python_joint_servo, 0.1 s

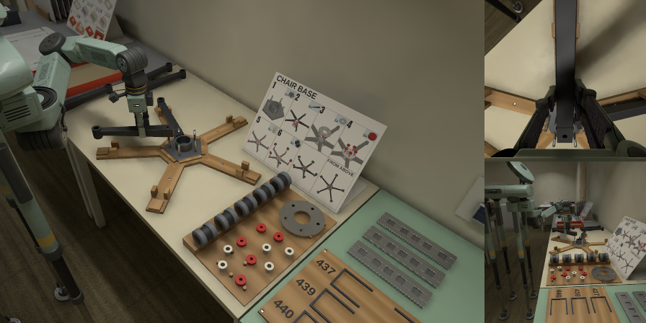R joints -61 100 64 138 63 99 135, 506 -52 104, 0 0 -100, 59 81 0, 28. Torso joints 531. Base. Camera 40 -957 828, 55 51 -66, 72 -70 6
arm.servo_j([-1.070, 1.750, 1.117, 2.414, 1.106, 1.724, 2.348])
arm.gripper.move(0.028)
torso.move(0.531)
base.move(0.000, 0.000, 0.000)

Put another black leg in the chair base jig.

arm.servo_j([-1.070, 1.739, 1.138, 2.426, 1.126, 1.715, 2.344])
arm.gripper.move(0.000)
